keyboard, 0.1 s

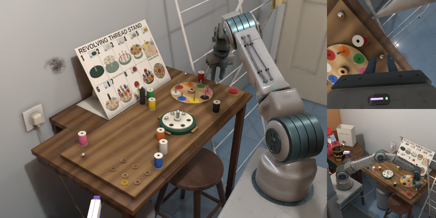R 240 743 1411, -4 99 14, 95 -1 30, 30. Camera 1580, 0 54 84, 100 0 0

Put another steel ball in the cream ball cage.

> f6
